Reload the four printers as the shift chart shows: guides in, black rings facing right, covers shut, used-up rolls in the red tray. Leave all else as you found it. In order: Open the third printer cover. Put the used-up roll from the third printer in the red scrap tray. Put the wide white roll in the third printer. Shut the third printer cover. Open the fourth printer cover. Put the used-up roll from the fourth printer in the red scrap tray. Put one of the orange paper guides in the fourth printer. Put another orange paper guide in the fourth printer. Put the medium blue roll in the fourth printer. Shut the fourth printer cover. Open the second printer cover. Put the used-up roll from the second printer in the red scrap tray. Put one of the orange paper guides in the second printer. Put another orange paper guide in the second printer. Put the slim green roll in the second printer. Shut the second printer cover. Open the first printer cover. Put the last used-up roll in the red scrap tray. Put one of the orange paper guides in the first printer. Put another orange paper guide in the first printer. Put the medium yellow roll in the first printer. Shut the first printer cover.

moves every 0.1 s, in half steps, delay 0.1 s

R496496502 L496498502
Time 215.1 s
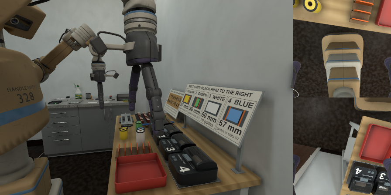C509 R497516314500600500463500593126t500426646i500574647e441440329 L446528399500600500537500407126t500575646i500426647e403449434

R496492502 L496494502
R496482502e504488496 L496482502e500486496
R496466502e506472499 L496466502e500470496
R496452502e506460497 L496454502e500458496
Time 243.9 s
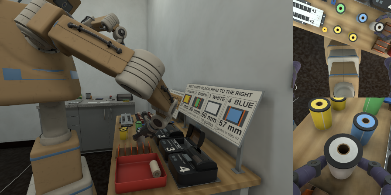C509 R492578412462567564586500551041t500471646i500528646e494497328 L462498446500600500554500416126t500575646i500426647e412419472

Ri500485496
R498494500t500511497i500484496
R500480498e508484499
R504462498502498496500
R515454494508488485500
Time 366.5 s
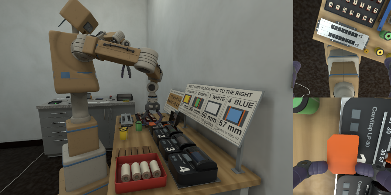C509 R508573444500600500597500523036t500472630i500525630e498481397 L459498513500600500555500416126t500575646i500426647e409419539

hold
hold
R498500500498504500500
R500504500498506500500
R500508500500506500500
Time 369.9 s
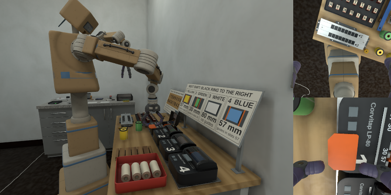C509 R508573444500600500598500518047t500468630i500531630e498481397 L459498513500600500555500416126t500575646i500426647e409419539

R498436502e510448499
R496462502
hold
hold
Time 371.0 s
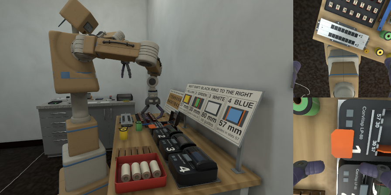C509 R509565444500600500598500518047t500468630i500531630e499475396 L459498513500600500555500416126t500575646i500426647e409420539

R496496500
Rt500499502i500501502
Rt500493508i500509508
Rt500480515i500523516
Rt500465515i500535515
Rt500466508i500530509
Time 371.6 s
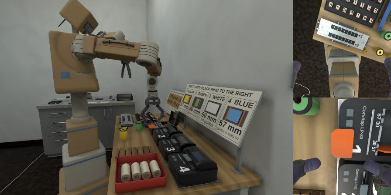C509 R509565443500600500598500518074t500455641i500546642e499475396 L459498513500600500555500416126t500575646i500426647e409420539

Rt500478502
Rt500490499i500510500
hold
hold
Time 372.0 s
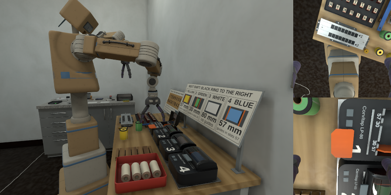C509 R509565443500600500598500518126t500425646i500574647e499475396 L459498513500600500555500416126t500575646i500426647e409420539

R492494499502494498500t500509500i500490500
R488492497504486496500t500512500i500487500
R485494494507472493500t500511499
R485494492509456487500t500509499i500491499
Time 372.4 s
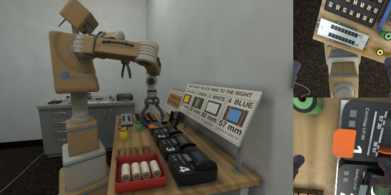C509 R508564443502600502597498525112t500435647i500564648e498474394 L459498513500600500555500416126t500575646i500426647e409420539

R485494492510440481500t500507500i500490499
R483496492511428475500t500506500i500490499
R483498492511420469500t500505500i500489500
R483498492510414465500t500506500i500488500
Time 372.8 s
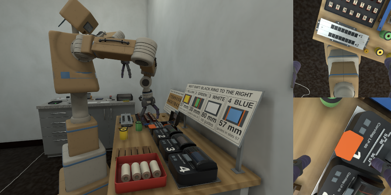C509 R505564442516598515569478569091t500444646i500551646e494475382 L459498513500600500555500416126t500575646i500426647e409420539

R483498492506414460500t500507500i500487500
R481500494503414456500t500508500i500488500
R481500494499418454500t500508500i500488500e457504437
R483500494498420449500t500508500i500488500e454498441
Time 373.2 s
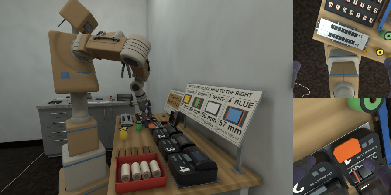C509 R502564440530590531508465593068t500453646i500537647e486476369 L459498513500600500555500416126t500575646i500426647e409420539

R483502494494424447500t500508500i500488500e454504445
R485504492492428443500t500508500i500488500e457512455
R487504492489430440500t500511500i500488500
R489502493487434438500t500512500i500488500
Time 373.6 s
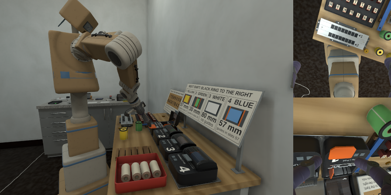C509 R499565440543579544450480584044t500463646i500524647e478478360 L459498513500600500555500416126t500575646i500426647e409419539

R487506492483434432500t500512500i500495500
R489508493482440430500t500512500i500495500
R489510495478442425500t500512500i500497500
R488510497474444423500t500502499i500496499
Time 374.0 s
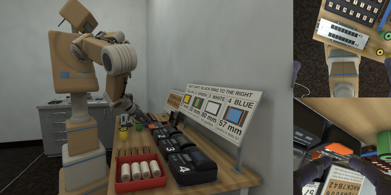C509 R498567438553565555420517557024t500476646i500517647e476484360 L459498513500600500555500416126t500575646i500426647e409420539

R488510499472450422500t500508497i500484494
R488512499471454418500t500502499i500497499e474568517
R488512501472460422500t500511497i500488495e461564508
R490512501472466426500t500516494i500482491e452558501
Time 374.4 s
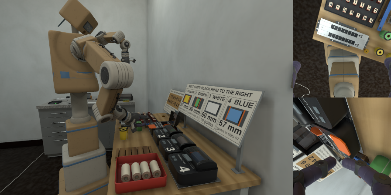C509 R496569438563542565434573516007t500484644i500508644e470500363 L459498513500600500555500416126t500575646i500426647e409420539

R494512501477476439500t500499501i500505502e454548501
R496512502479484451500t500496503i500511505e461540504
R498510504486490466500i500512505e471530505
R499508506492494481500e483520506
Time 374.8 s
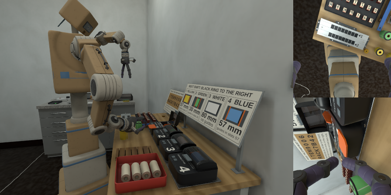C509 R496572438566529569463593496010t500485645i500512646e462508364 L459498513500600500555500416126t500575646i500426647e409420539

R505510509497498492500e491514509
R509512511
R509512513
R507512513
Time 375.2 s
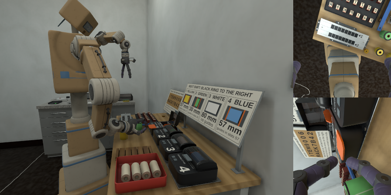C509 R497574440567527569467594494012t500485646i500514647e461510365 L459498513500600500555500416126t500575646i500426647e409420539

R505508509
hold
R498496500
hold
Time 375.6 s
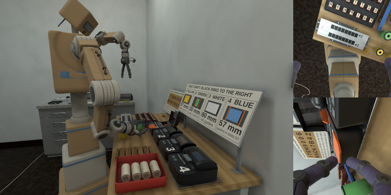C509 R498576441567527569467594495012t500485646i500514647e461512367 L459498513500600500555500416126t500575646i500426647e409420539

hold
R503500506
R511504513498500500500
R514502520
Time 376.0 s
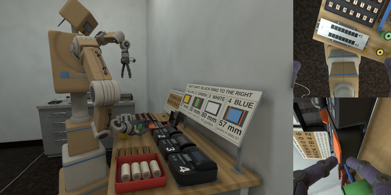C509 R500577442567528569467594494012t500485646i500514647e461512367 L459498513500600500555500416126t500575646i500426647e409420539

R514500520t500503500i500496500
R510496515t500504500i500495500
R505496509t500504500i500495500
Rt500504500i500495500
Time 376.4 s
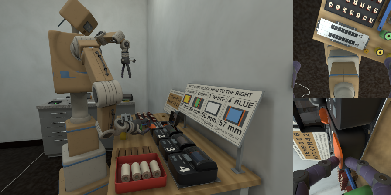C509 R502577445567528569467594494005t500489646i500510647e463513369 L459498513500600500555500416126t500575646i500426647e409420539

Rt500504500i500495500
Rt500499500i500495500
Rt500507496i500488494
Rt500517490i500475484
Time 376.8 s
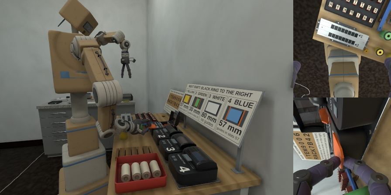C509 R502577445567528569467594494001t500489646i500506647e463513369 L459498513500600500555500416126t500575646i500426647e409420539

R496488500t500527484i500465474
R494476497i500467476
R492468495
R492466495t500524486
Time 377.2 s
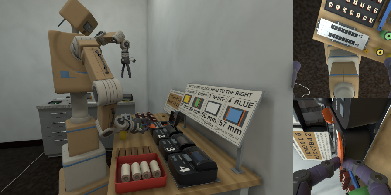C509 R502573445567528569467594494000t500492644i500505645e463510367 L459498513500600500555500416126t500575646i500426647e409420539

R492474497
hold
hold
hold
R507486507503502508500
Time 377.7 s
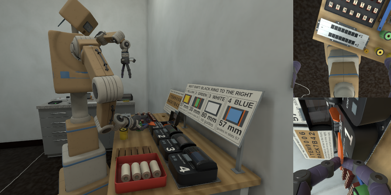C509 R501570444567528569467594494000t500492644i500505645e464508366 L459498513500600500555500416126t500575646i500426647e409420539

R518476516510508521500
R526472523518518540500
R527474525524528555500
R529474525527536565500
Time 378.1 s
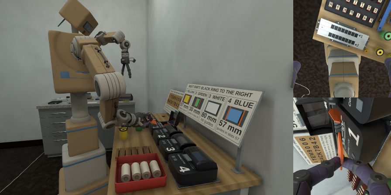C509 R505567447566534567452588503000t500492644i500505645e467505365 L459498513500600500555500416126t500575646i500426647e409420539

R531476528529542568500
R533478528529548568500
R533482528527552563500
R533486530527556561500
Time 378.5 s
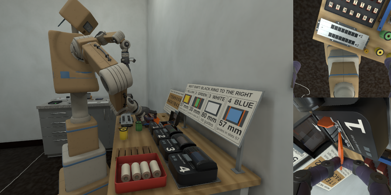C509 R513564453564554554423549542000t500492644i500505645e474498366 L459498513500600500555500416126t500575646i500426647e409419539

R533490532528560559500e545478533
R533492530526564555500
R533496528523564551500
R531502526519564546500
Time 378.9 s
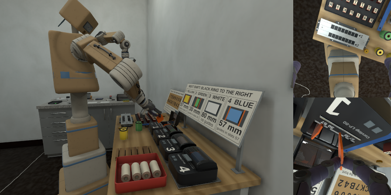C509 R520562459560570540439508578000t500492644i500505645e482496375 L459498513500600500555500416126t500575646i500426647e409420539

R534506524517564542500
R530510523513550532500
R524512523508536521500
R513510513503518512500
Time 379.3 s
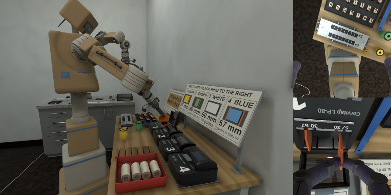C509 R528564464554580527475485596000t500492644i500505645e487502389 L459498513500600500555500416126t500575646i500426647e409419539

hold
hold
hold
R496498502498500500500
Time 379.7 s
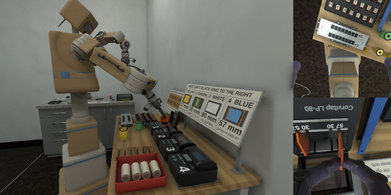C509 R529565465552582524480484597000t500492644i500505645e487502391 L459498513500600500555500416126t500575646i500426647e409419539

R496500504496500500500
R494500503492500499500
R496500502
R496502502
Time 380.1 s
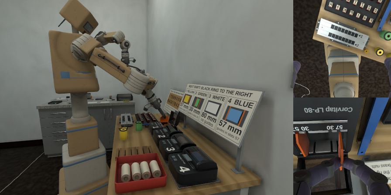C509 R529566465552582522480487597000t500492644i500505645e487503394 L459498513500600500555500416126t500575646i500426647e409419539

R496506502
R496508500
R498508500
R496508500
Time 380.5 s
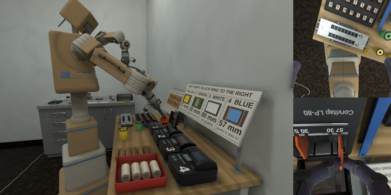C509 R529568465552582521480488597000t500492644i500505645e487503394 L459498513500600500555500416126t500575646i500426647e409419539

R496508502
R496508500
R496508500
R496508500
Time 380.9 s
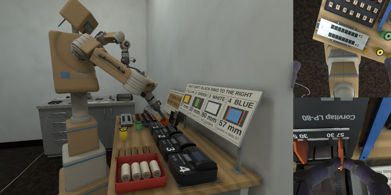C509 R529570465552582521480488597000t500492644i500505645e486504393 L459498513500600500555500416126t500575646i500426647e409419539

R498508502
R496508502
R496508500t500520489i500473483
R496506500t500508497i500489495
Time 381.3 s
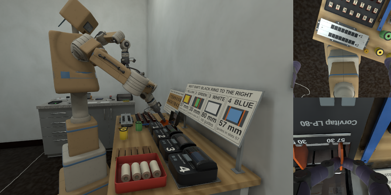C509 R529573465552582521480488597000t500492644i500505645e486505393 L459498513500600500555500416126t500575646i500426647e409419539

R496504502t500499500i500501500
Rt500497500i500503500
Rt500496500i500504500
R498498502
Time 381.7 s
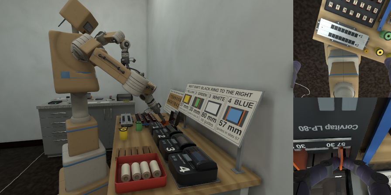C509 R529574465552582521480488597002t500489645i500507646e486505393 L459498513500600500555500416126t500575646i500426647e409419539

hold
R498494500t500501500i500504500
R492482497
R485466494498500504500t500497500i500507501
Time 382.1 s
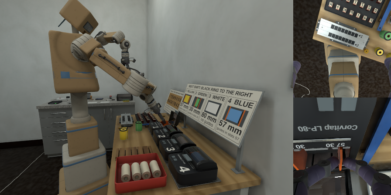C509 R528573465552582521480488597006t500488645i500511645e486505393 L459498513500600500555500416126t500575646i500426647e409419539

R456464481496500522500t500483501i500518501e511490511
R427472466492500539500t500478501i500522501e521476514
R409482450487500559500t500481500e535450514
R404490443482500570500t500490500i500511500e545422511
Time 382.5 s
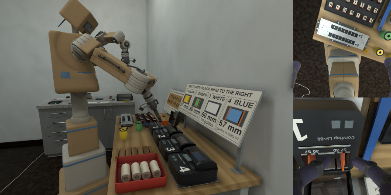C509 R515568459531593518482487597045t500468646i500530647e490500394 L459498513500600500555500416126t500575646i500426647e409419539

R398494438479500578500e541418509
R396494438479500580500e529434509
R398498442479500580500e520458520
R398502444481500580500e515476530
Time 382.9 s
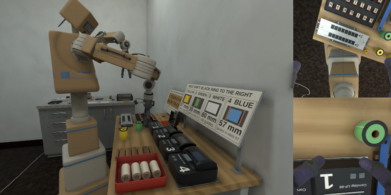C509 R493569446479598505487492599053t500465646i500535647e496486395 L459498513500600500555500416126t500575646i500426647e409420539

R394504444481500580500e512488540
R396504444481500578500e506504551
R417502455485500561500e505510549
R433502466489500543500e502508538
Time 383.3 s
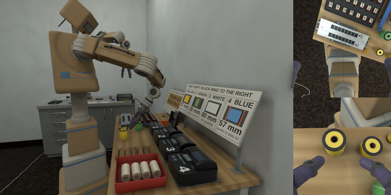C509 R472570435433574494490499599053t500465646i500535647e497486402 L459498513500600500555500416126t500575646i500426647e409420539

R462500482496500522500e502502522
hold
R494496499500500502500
hold
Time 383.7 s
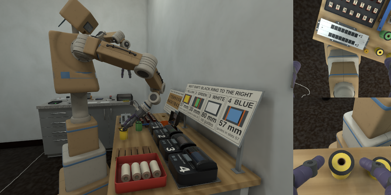C509 R468570432426567493490500599053t500465646i500535647e497486404 L459498513500600500555500416126t500575646i500426647e409420539

hold
hold
R494518499
R492540499e495516526
R492548499e496516534
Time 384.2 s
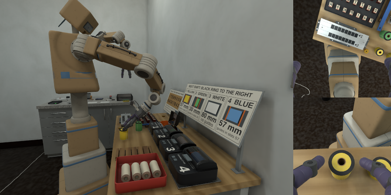C509 R467571432426567492490500599053t500465646i500535647e497487405 L459498513500600500555500416126t500575646i500426647e409420539

R496544500t500506500i500494500e496516534
R496530500t500502500i500498500e497514526
R496514500t500505499i500492499
Rt500505500i500495500
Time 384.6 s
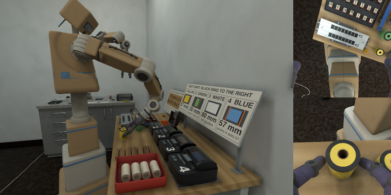C509 R467581432426566492490500599047t500468646i500532647e496490411 L459498513500600500555500416126t500575646i500426647e409420539

Ri500495500
Rt500499500i500500501
Rt500503499i500493498
R498494502t500508498i500487497
